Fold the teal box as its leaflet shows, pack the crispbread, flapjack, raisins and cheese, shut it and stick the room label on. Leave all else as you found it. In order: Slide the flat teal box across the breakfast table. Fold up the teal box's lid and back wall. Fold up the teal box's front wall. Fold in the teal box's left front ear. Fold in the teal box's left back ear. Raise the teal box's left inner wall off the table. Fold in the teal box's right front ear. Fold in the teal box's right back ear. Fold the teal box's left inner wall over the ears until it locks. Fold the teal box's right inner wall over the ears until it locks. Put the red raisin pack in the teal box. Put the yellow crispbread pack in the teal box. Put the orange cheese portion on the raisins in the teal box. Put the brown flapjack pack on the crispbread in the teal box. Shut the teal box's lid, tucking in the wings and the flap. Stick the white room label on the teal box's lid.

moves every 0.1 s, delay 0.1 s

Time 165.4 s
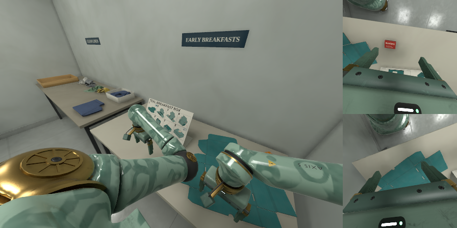C532 R537620296499600500428500569110e589539252 L462625363500600500428500569110e509590311 E543532

hold
E490505
E465518
E431536
E399552
E379563
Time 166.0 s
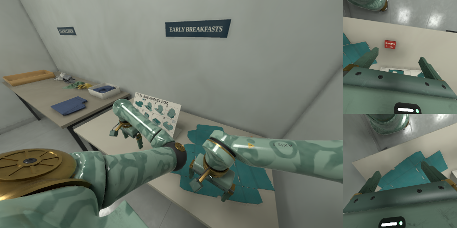C539 R522618304499600499414500552110e582537272 L434623352500600500414500552110e491588312 E530539

E377564
E393556
E424540
hold
hold
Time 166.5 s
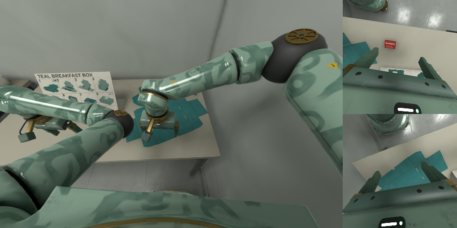C554 R484613308500600499400500503110e552532310 L384619308500600500400500503110e453583300 E501554

hold
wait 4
L500499499
L499499499499500501500
L498498499498501502500
R500499499 L496496498497502503500
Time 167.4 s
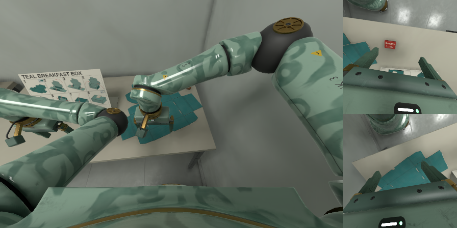C555 R482613308500600499400500501110e550532312 L382618305499600499400499501110e452583299 E500554

L494494497497503504500
L492493495495503505500
L491491495494503507500e498507496
L490489495493504508500e498509494
L489487495491505509500e498508494
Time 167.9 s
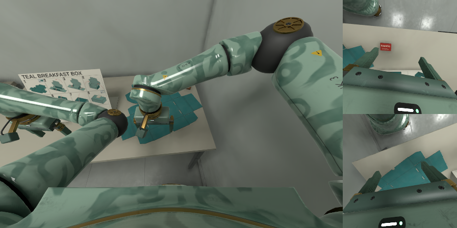C555 R482613308500600499400500501110e550532311 L378615304490599491401490507110e451585298 E500554

L488484495490506510500e498508495
L487482496489507512500e499509494
L487479496488507513500e499510493
L488475497487507515500e498511492
L489473498486508516500e498512491
